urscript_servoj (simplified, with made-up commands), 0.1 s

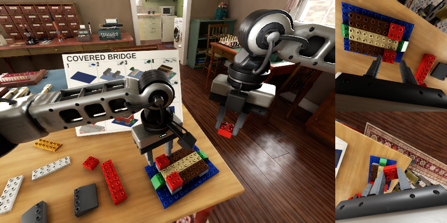R joints 103 66 -83 128 -73 101 -66, 323 -240 161, -1 0 -100, -76 -65 0, 30. L joints 84 4 -84 98 -94 97 -70, 348 -65 71, 0 0 -100, -28 96 0, 46. Torso joints 300. Base. Camera 123 -24 406, 76 -22 -62, -28 -96 0
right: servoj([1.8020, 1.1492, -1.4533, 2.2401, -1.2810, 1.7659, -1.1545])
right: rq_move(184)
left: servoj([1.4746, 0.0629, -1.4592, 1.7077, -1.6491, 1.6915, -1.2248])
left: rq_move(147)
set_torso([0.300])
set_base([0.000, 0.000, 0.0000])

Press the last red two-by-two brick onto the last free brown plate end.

right: servoj([1.7672, 1.0757, -1.4998, 2.2206, -1.3408, 1.7055, -1.0162])
right: rq_move(255)
left: servoj([1.4881, 0.1768, -1.4299, 1.7685, -1.6230, 1.7135, -1.1669])
set_base([0.000, 0.000, -0.0002])
